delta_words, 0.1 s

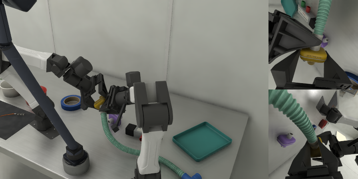R -120 681 951, -72 48 50, -68 -65 -34, 27. L -125 669 989, 68 68 27, -73 67 14, 75. Camera 1672, 1 52 86, 100 -1 0

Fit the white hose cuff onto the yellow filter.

R up 1 tipaway 0 close 10 L left 6 up 9 near 5 cw 1
